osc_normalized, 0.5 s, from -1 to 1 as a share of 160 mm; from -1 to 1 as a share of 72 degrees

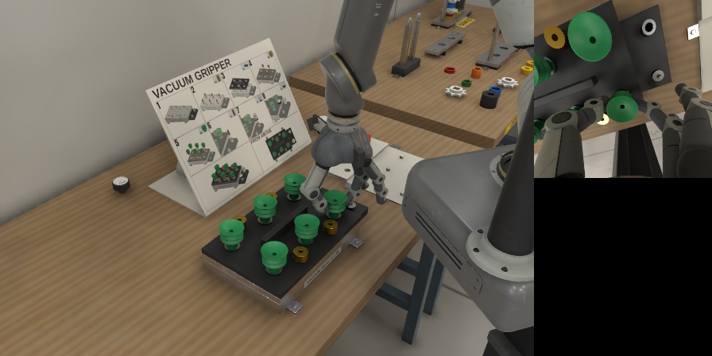R 346 185 891, 0 0 -100, 20 -98 0, 37, tips 0 -32 175, 30 94 176, 0 28 177, -30 94 176. Base. Camera -410 556 1510, 79 -24 -56, -28 -96 0

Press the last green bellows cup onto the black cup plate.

[-0.002, 0.003, 0.001, 0.000, 0.000, 0.000, 0.21, 0.000, -0.119, 0.014, 0.000, 0.100, -0.056, 0.000, 0.139, 0.016, 0.000, 0.112, -0.056, 0.000, 0.000, 0.000]
